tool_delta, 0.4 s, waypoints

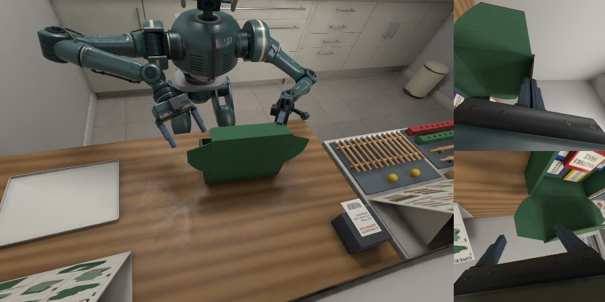R -68 505 462, 55 53 -64, 76 0 65, 99. L 228 497 537, -35 -20 -92, -5 -97 23, 2. Base. Camera 712, 8 77 63, 99 -10 0

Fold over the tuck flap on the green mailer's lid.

R500500500500500501500 L504511503522501487498 B499500500
